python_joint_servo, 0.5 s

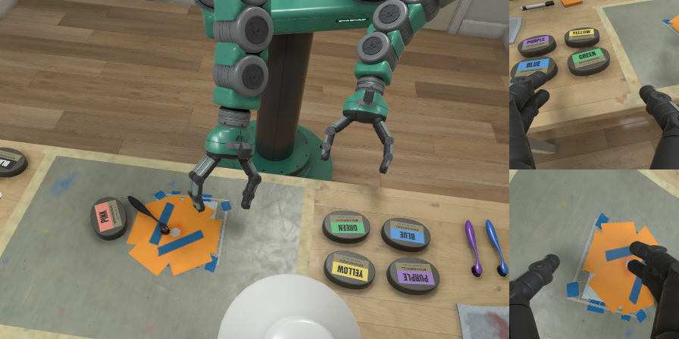R joints 3 12 3 28 60 -5 8, 733 -320 76, 57 -22 -79, 9 -94 32, 78, tips 0 -49 145, 12 47 146, -12 47 146. L joints -21 13 36 35 -14 -17 17, 670 -33 77, 79 -38 -49, -49 -87 -11, 105, tips 0 61 145, 12 -60 147, -12 -60 147. Camera 1202 -379 747, -62 15 -77, 19 98 5
right.servo_j([0.044, 0.217, 0.052, 0.491, 1.043, -0.086, 0.140])
right.gripper.move(0.078)
right.move_thumb(0.000, -0.049, 0.145)
right.move_index(0.012, 0.047, 0.146)
right.move_middle(-0.012, 0.047, 0.146)
left.servo_j([-0.367, 0.230, 0.630, 0.614, -0.250, -0.297, 0.294])
left.gripper.move(0.105)
left.move_thumb(0.000, 0.061, 0.145)
left.move_index(0.012, -0.060, 0.147)
left.move_middle(-0.012, -0.060, 0.147)

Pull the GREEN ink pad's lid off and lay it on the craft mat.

right.servo_j([0.141, 0.223, -0.093, 0.459, 0.954, 0.038, 0.118])
right.move_index(0.012, 0.047, 0.147)
right.move_middle(-0.012, 0.047, 0.147)
left.servo_j([-0.406, 0.251, 0.636, 0.619, -0.323, -0.347, 0.388])
left.move_thumb(0.000, 0.062, 0.146)
left.move_index(0.012, -0.061, 0.147)
left.move_middle(-0.012, -0.061, 0.147)
